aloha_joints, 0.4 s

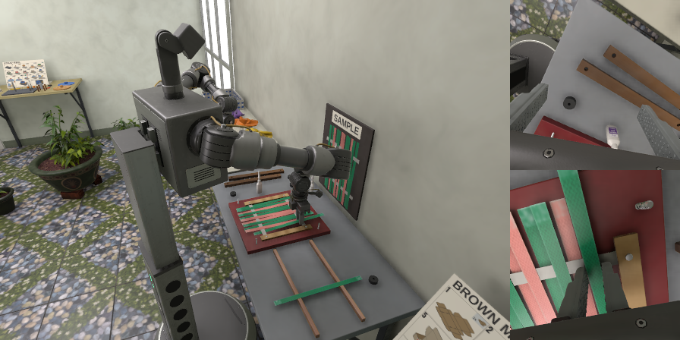R joints 74 25 -113 96 -62 -21 -3, 464 -194 40, 5 -2 -100, -29 -96 0, 18. L joints 98 43 -125 129 -63 -13 81, 386 296 177, 0 0 -100, 100 0 0, 110. Torso joints 931. Base. Camera -263 -936 908, 48 72 -51, 82 -57 -3
[1.718, 0.753, -2.188, 2.249, -1.092, -0.228, 1.408, 1.00, 1.286, 0.431, -1.966, 1.678, -1.080, -0.367, -0.056, 0.17, 0.931, 0.000, 0.000, 0.000]

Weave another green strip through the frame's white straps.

[1.718, 0.753, -2.188, 2.248, -1.092, -0.228, 1.407, 1.00, 1.258, 0.423, -1.963, 1.745, -1.097, -0.404, 0.013, 0.16, 0.932, 0.000, 0.000, 0.000]
